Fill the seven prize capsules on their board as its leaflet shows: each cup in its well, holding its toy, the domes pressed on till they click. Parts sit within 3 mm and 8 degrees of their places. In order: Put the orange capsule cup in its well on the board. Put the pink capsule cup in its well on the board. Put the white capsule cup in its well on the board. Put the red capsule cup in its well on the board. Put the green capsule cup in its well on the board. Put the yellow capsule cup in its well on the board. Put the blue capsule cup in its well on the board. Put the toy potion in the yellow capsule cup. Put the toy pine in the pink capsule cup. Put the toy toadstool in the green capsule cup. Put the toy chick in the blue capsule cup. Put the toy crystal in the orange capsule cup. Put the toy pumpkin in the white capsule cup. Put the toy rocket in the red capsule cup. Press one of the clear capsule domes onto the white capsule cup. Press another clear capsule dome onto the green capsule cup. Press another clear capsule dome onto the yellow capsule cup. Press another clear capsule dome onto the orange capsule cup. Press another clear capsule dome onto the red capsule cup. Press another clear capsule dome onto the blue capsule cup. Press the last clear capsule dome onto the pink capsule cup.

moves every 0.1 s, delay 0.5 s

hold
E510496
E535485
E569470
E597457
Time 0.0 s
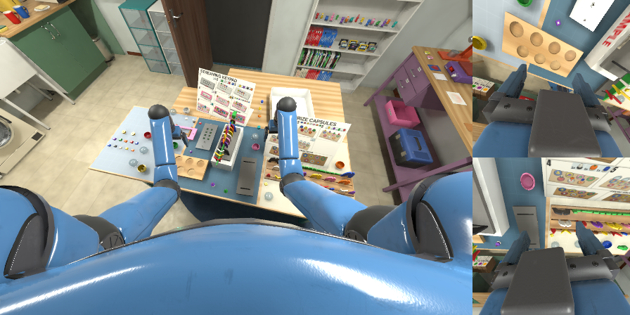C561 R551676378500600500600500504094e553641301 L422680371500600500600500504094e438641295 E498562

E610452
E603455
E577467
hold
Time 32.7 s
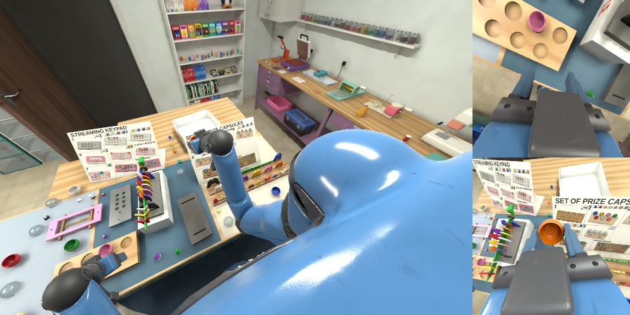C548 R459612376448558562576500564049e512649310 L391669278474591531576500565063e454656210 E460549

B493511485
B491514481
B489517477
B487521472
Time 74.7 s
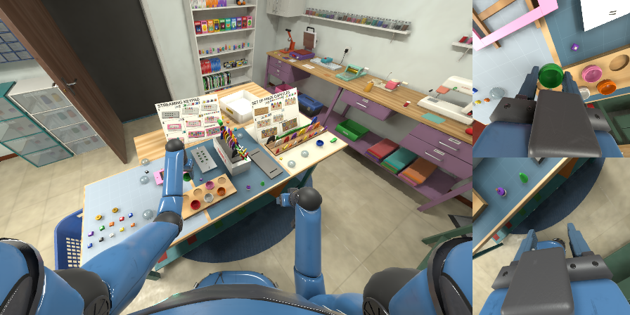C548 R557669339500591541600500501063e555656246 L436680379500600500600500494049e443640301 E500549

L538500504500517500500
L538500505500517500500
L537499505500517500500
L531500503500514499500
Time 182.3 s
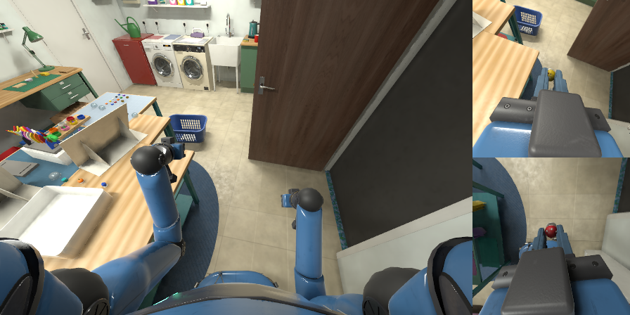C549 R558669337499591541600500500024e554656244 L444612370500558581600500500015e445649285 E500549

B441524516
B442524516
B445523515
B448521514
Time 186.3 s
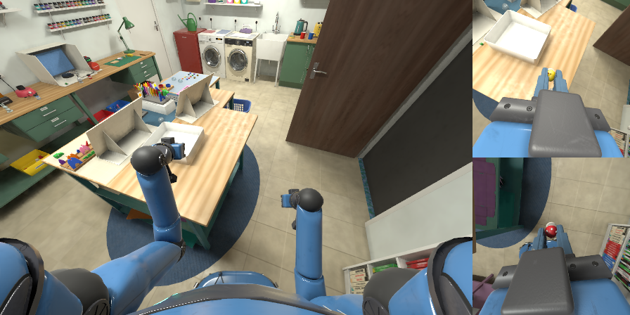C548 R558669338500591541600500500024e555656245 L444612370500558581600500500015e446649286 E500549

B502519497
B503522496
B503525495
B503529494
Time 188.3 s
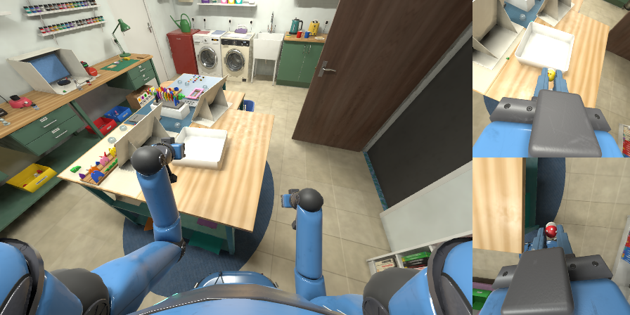C548 R558669338500591541600500500024e551656245 L444612370500558581600500500015e443649286 E500549

B507568488
B508568488
B508568487
B507568487
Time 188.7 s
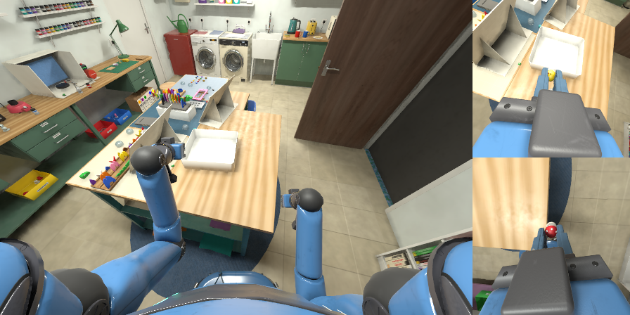C548 R558669338500591541600500500024e555656245 L444612370500558581600500500015e446649286 E500549

B507568488
B508568488
B507568488
B507567488
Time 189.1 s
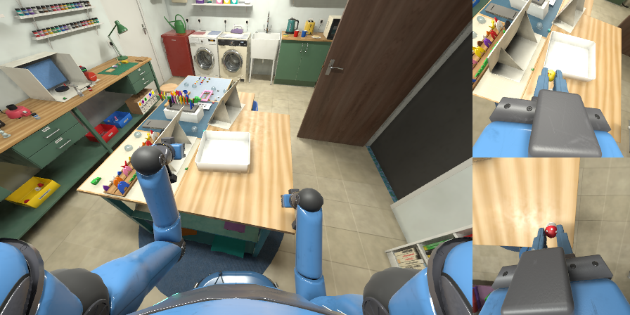C548 R558669338500591541600500500024e555656245 L444612370500558581600500500015e446649286 E500549

B507566488
B507564488
B507562488
B507561489
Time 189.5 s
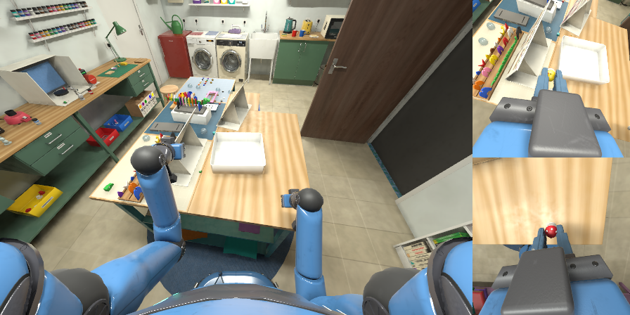C548 R558669338500591541600500500024e555656245 L444612370500558581600500500015e446649286 E500549

B506559489
B506557489
B506555490
B506553491
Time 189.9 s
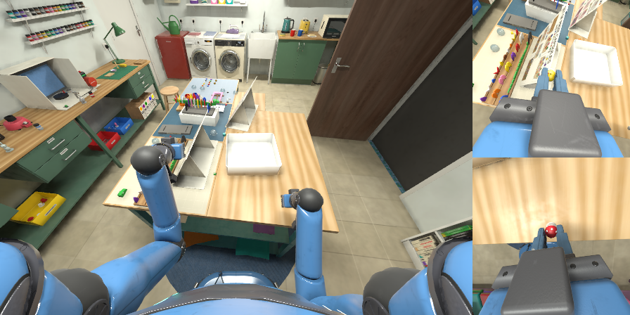C548 R558669338500591541600500500024e555656245 L444612370500558581600500500015e446649286 E500549

B505550491
B505547492
B504544492
B504541492
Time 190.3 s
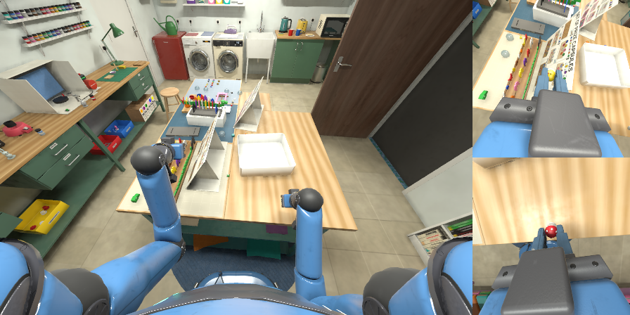C548 R558669338500591541600500500024e555656245 L444612370500558581600500500015e446649286 E500549

B504537493
B504534494
B503531494
B503528495
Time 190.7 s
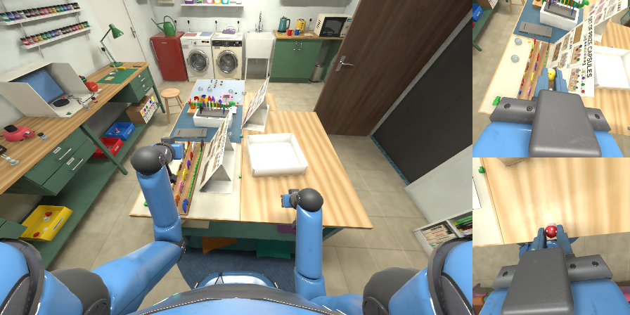C548 R558669338500591541600500500024e555656245 L444612370500558581600500500015e446649286 E500549

B502524496
B502520496
B502516497
B501512498
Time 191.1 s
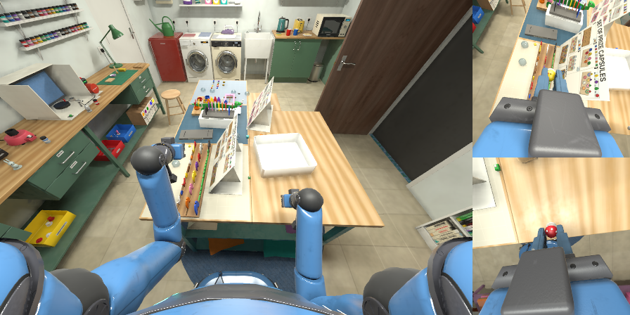C548 R558669338500591541600500500024e555656245 L444612370500558581600500500015e446649286 E500549

B500508499
B501505499
hold
B499505498
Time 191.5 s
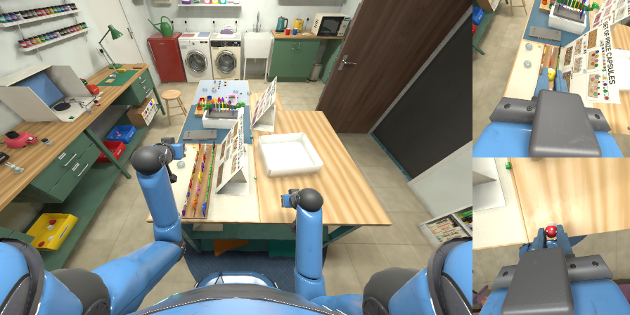C548 R558669338500591541600500500024e555656245 L444612370500558581600500500015e446649286 E500549

B497510496
B497516493
B496521492
B495527490
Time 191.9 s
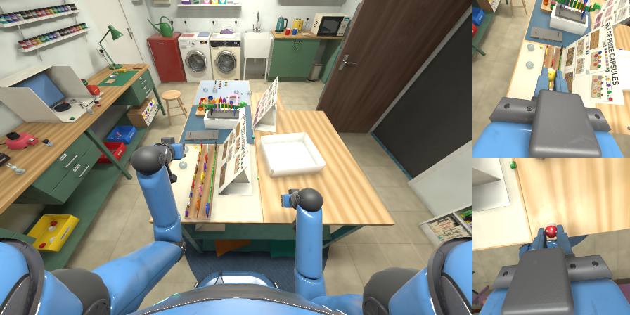C548 R558669338500591541600500500024e555656245 L444612370500558581600500500015e446649286 E500549

B495531487
B494536485
B493540484
B492543482
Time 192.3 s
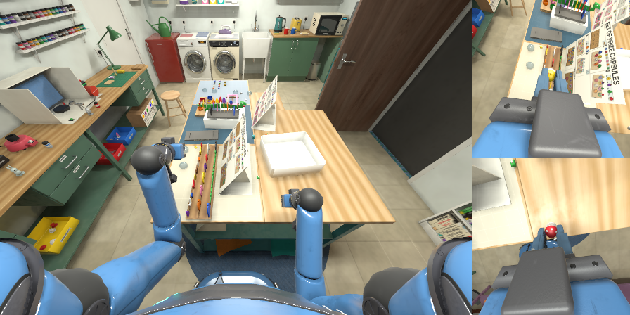C548 R558669338499591541600501500024e554656245 L444612370500558581600500500015e445649285 E500549

B492546481
B492550480
B492553479
B491554478
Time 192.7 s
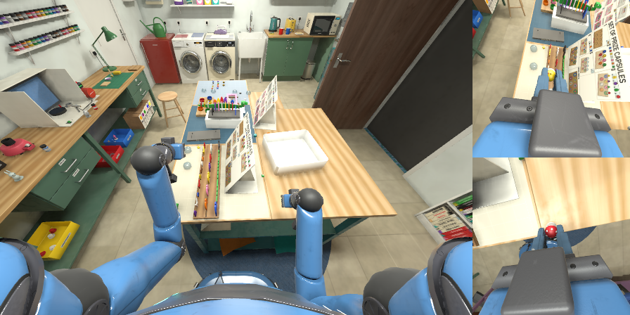C548 R558669338499591541600500500024e554656245 L444612370500558581600500500015e445649286 E500549

B490555477
B490556477
B491556477
B491555477
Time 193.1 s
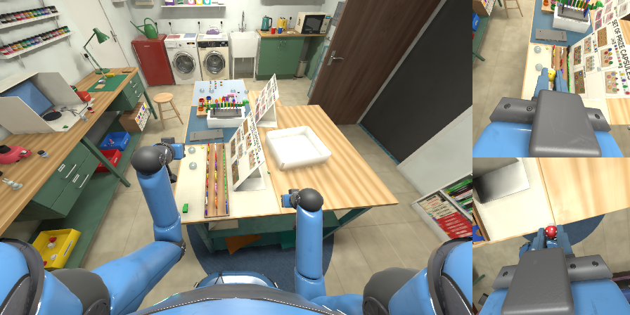C548 R558669338499591541600501500024e554656245 L444612370500558581600500500015e445649286 E500549

B491554478
B491553479
B492551479
B492548480
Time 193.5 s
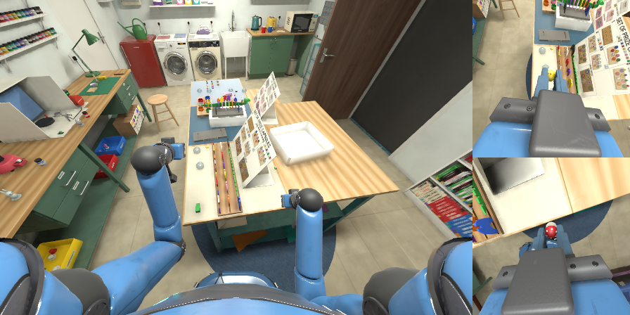C548 R558669338500591541600500500024e552656244 L444612370500558581600500500015e443649285 E500549

B492544482
B493541483
B494537485
B494533487
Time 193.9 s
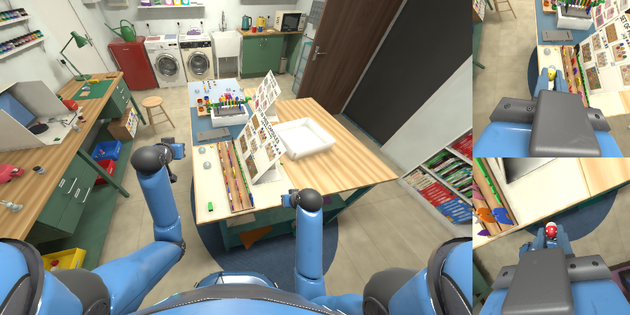C548 R558669338500591541600500500024e555656245 L444612370500558581600500500015e446649286 E500549

B495528489
B496523490
B497517493
B497511495
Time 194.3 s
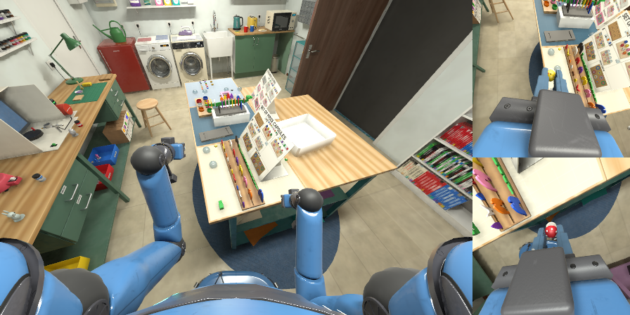C548 R558669338500591541600500500024e555656245 L444612370500558581600500500015e446649286 E500549

B499506498
hold
hold
hold
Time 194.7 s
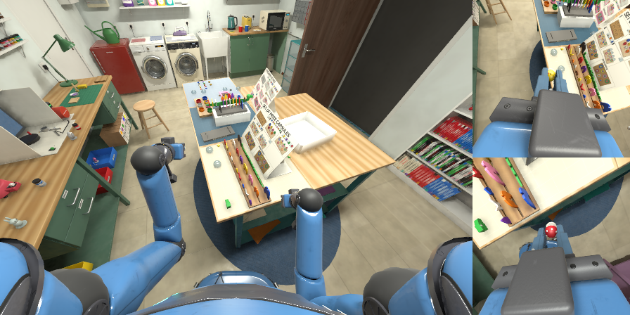C548 R559669338500591541600500500024e556656245 L445612370500558581600500500015e447649286 E500549

hold
hold
hold
B500503497
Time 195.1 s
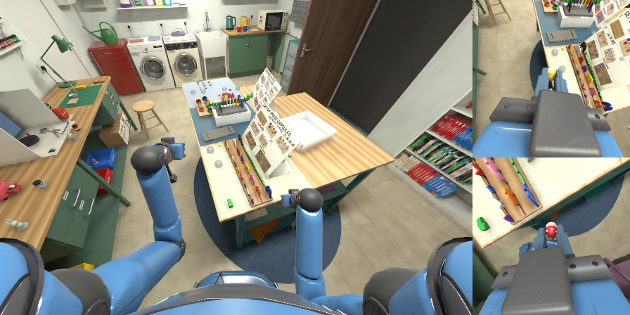C548 R558669338500591541600500500024e555656245 L444612370500558581600500500015e446649286 E500549

B501509491
B502515484
B502521478
B502528472
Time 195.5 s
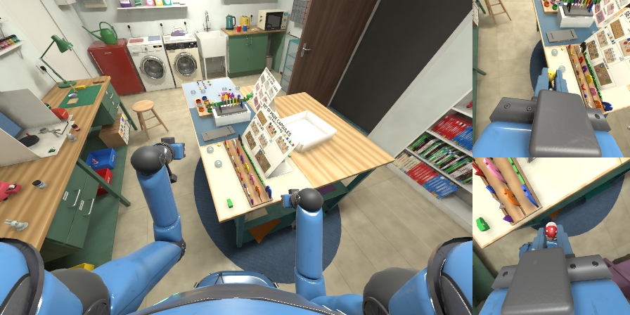C548 R558669338500591541600500500024e555656245 L444612370500558581600500500015e446649286 E500549

B503534466
B505539460
B505543455
B506547450
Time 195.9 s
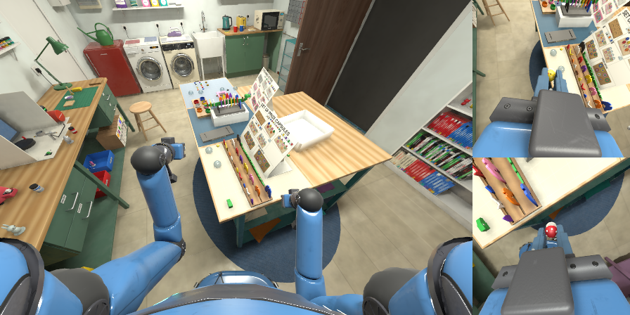C548 R558669338499591541600501500024e553656245 L444612370500558581600500500015e444649286 E500549

B507552446
B507556442
B507558439
B508560437
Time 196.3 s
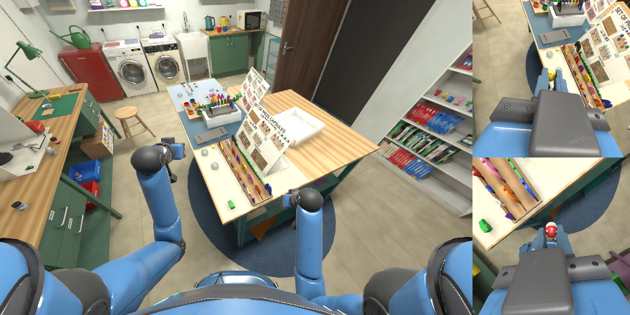C548 R558669338499591541600500500024e554656245 L444612370500558581600500500015e446649286 E500549

B509563435
B509564433
B509565432
B509565433
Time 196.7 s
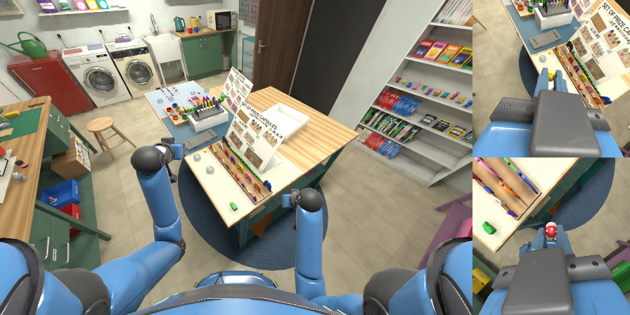C548 R558669338499591541600501500024e554656245 L444612370500558581600500500015e445649286 E500549

B509564433
B509562434
B508561436
B508559439
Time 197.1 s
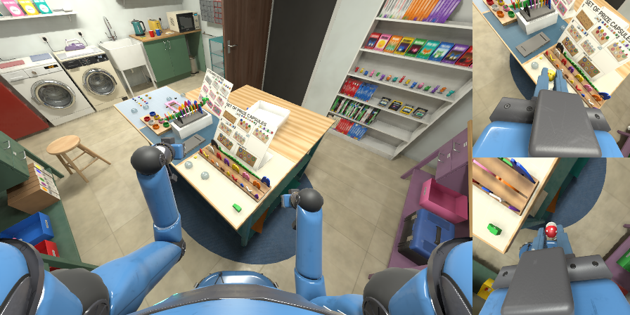C548 R558669338499591541600500500024e555656245 L444612370500558581600500500015e446649286 E500549

B507556442
B507553445
B506548449
B505544454
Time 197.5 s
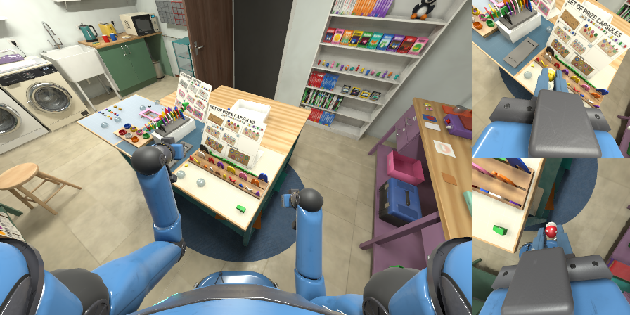C548 R558669338500591541600500500024e552656244 L444612370500558581600500500015e444649288 E500549

B504539459
B504534465
B503528471
B502523477
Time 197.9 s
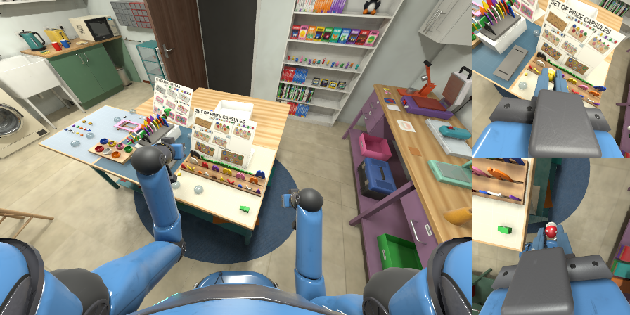C548 R558669338500591541600500500024e555656245 L444612370500558581600500500015e446649286 E500549

B501516483
B501510489
hold
B501504499
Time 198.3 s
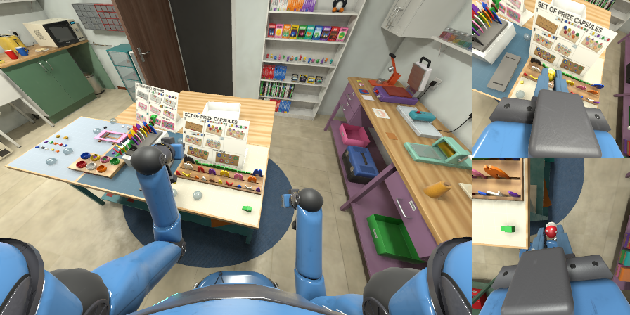C548 R558669338500591541600500500024e555656245 L444612370500558581600500500015e446649286 E500549

B501508501
B502515500
B504521500
B505528500
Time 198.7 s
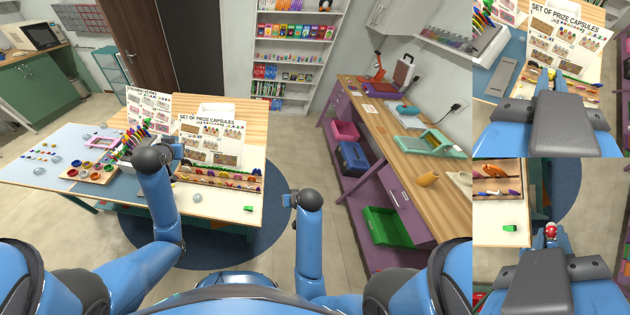C548 R559669338500591541600500500024e556656245 L445612370500558581600500500015e447649286 E500549

B506534501
B507539500
B508543500
B508548500
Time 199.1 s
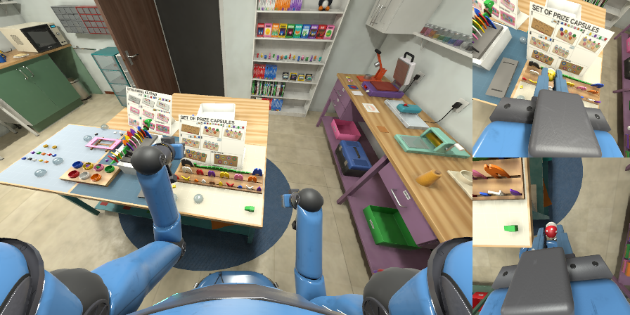C548 R557669338499591541600501500024e553656245 L444612370500558581600500500015e444649286 E500549

B509553500
B510557500
B511560501
B511563501
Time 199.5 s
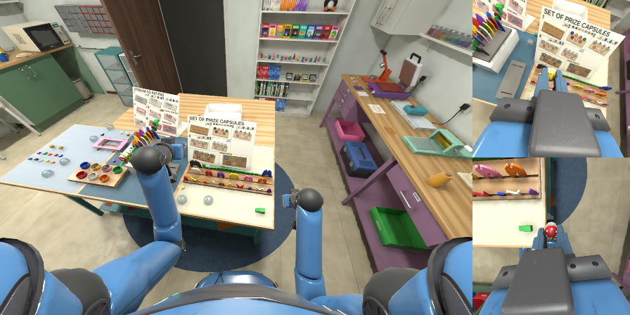C548 R558669338500591541600500500024e555656245 L444612370500558581600500500015e446649286 E500549

B512566500
B512568500
B512569500
B512570500
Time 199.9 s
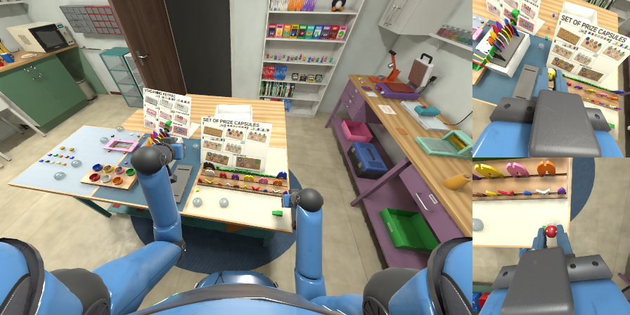C548 R558669338499591541600501500024e554656245 L444612370500558581600500500015e445649286 E500549

B513570500
B513570500
B512569500
B512568500
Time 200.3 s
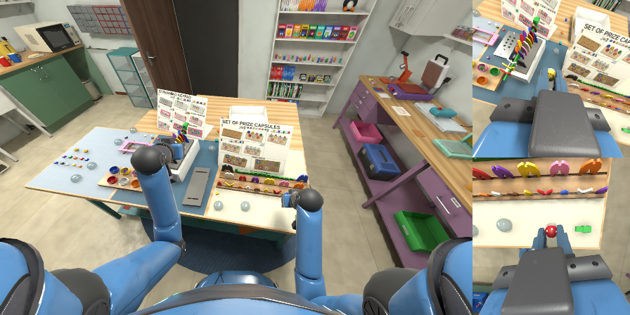C548 R558669338500591541600500500024e554656245 L444612370500558581600500500015e446649286 E500549

B512566500
B511564500
B510561501
B510558501
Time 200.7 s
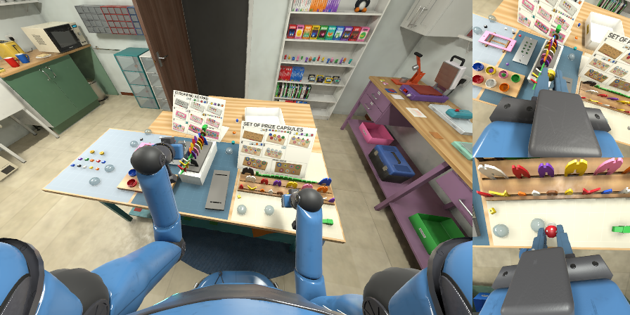C548 R558669338500591541600500500024e555656245 L444612370500558581600500500015e446649286 E500549

B510553500
B509549500
B508544500
B507539500
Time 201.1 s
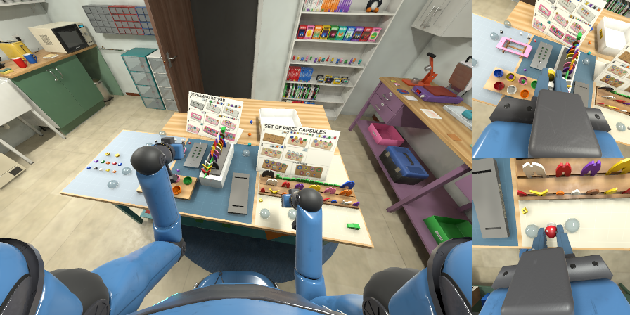C548 R558669338500591541600500500024e555656245 L444612370500558581600500500015e446649286 E500549

B506534500
B505529500
B504522500
B502516500
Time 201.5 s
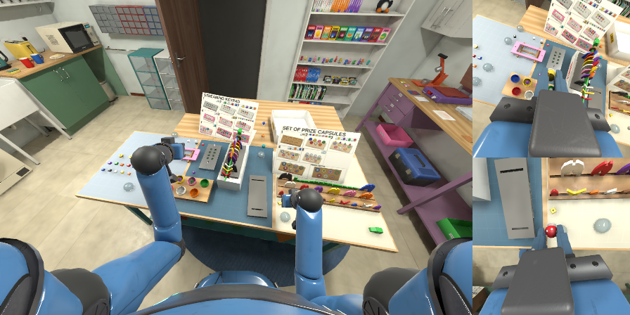C548 R559669338500591541600500500024e555656245 L444612370500558581600500500015e447649286 E500549

B501510500
hold
hold
hold
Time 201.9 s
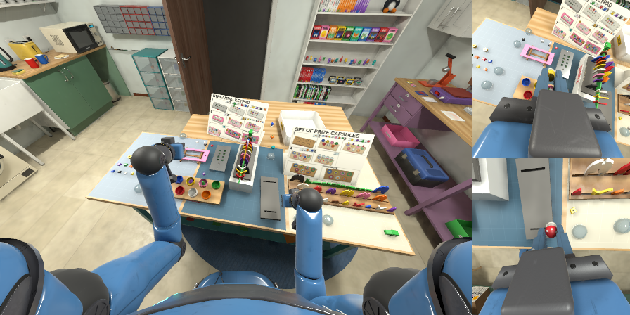C548 R558669338500591541600500500024e555656245 L444612370500558581600500500015e446649286 E500549

hold
hold
hold
L496507500497495495500
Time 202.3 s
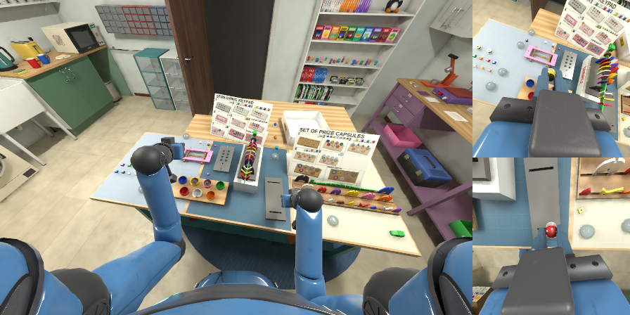C548 R558669338500591541600500500024e555656245 L445612370500558581600500500015e446649286 E500549

L493514500494490490500
L492517501493488489500
R499499500 L492517501492487489500
R491493503499497500500 L491517500492486489500
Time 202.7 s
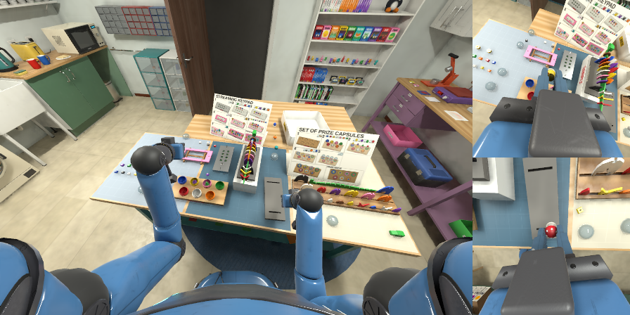C548 R558669338499591541600500500024e554656245 L444612370500558581600500500015e446649286 E500549

R482485506498494500500 L491516500493487489500
R472478509500491500500 L491516500494487490500
R465473512502489500500 L491517501493486490500
R462469515506488500500 L491517501494485491500
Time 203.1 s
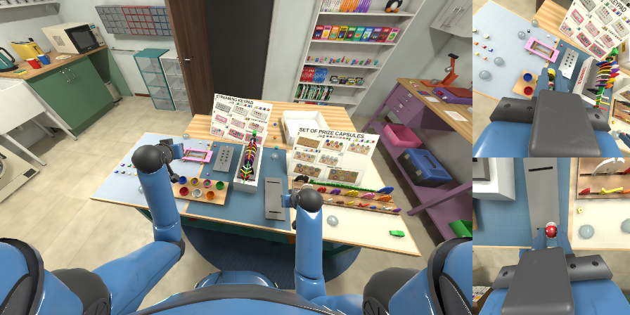C548 R558669338500591541600500500024e555656245 L442616370498563578599491510015e445649286 E500549

R461468516509488501500 L492516500495485491500
R460468515510489502500 L492516500495486491500
R460467514510489502500 L492516501495485491500
R460467515509490502500 L492517501496484491500
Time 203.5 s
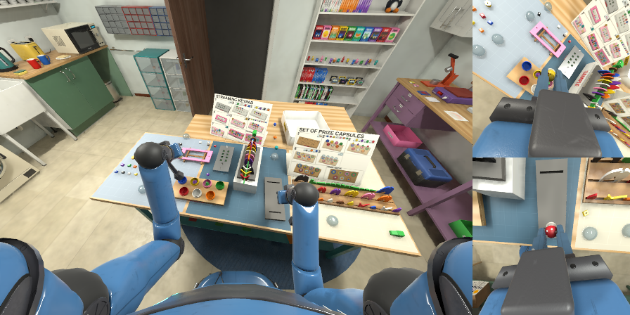C548 R551663340497591540600500508024e555656252 L438624371494573568591476534015e445648286 E500549

R460468515508490502500 L492517502496485491500
R460468515508491503500 L492517502496485492500
R460469515507491503500 L493517502496484492500
R458474516505491502500 L494517502496484492500
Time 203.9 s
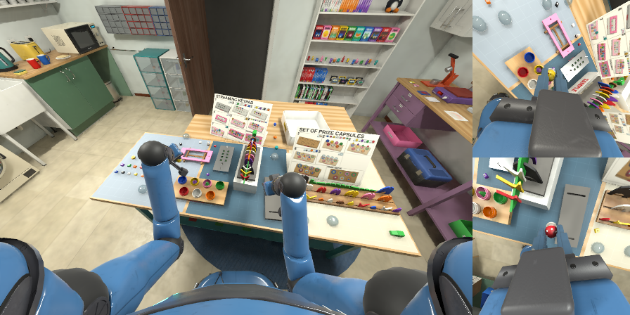C548 R534650347488586549597499525024e552655262 L434632371491580560577467555015e444648286 E500549

R457481516502492500500 L494516503496484493500
R458498517496493498500 L493516503496484493500
R462517518491494496500 L494516503495484493500
R471532516487495494500 L494517504495484494500
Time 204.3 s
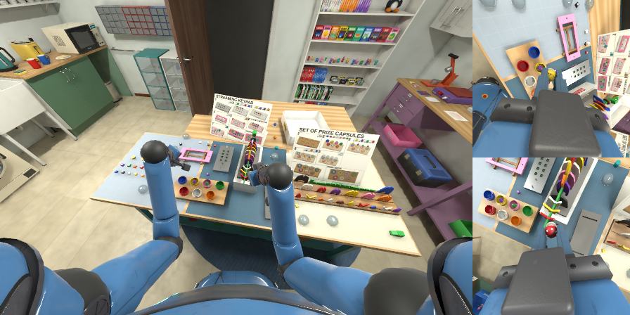C548 R516635353478579557592497539024e546652274 L431640372488585552556462574015e443648287 E500549

R480540513485497492500 L495517504496483494500
R486544510485498491500 L495517504496483494500
R489543508485499491500 L495516504495483495500
R490541507485499491500 L495516504495483496500
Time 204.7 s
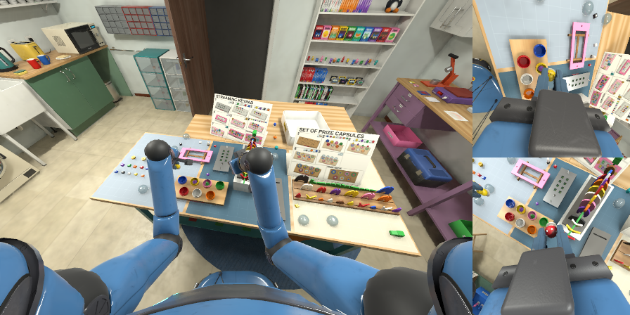C548 R497628361471578555587496550024e536647286 L428647373486589543532462587015e443648288 E500549

R491538506485499491500 L496516504495484496500
R492535506485499491500 L496516505495484496500
R493532506485499492500 L496516505495483496500
R491534507489499493500 L497516505495483497500
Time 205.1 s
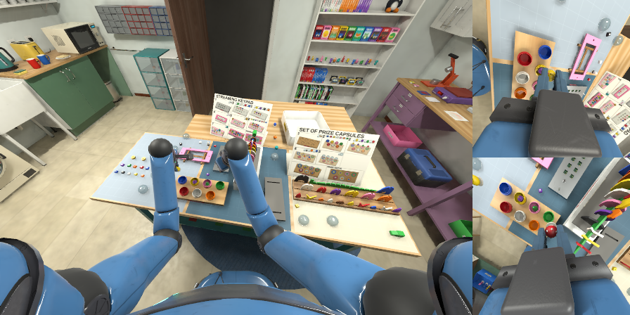C548 R487642366477589539584498555024e530642292 L426654374486593534508466594015e442646290 E500549

R490536509493499495500 L497516506494483497500
R491531508497499498500 L498515505493484498500
R493521506499499499500 L498515505493484499500
R496511503500500500500 L498514505493484499500
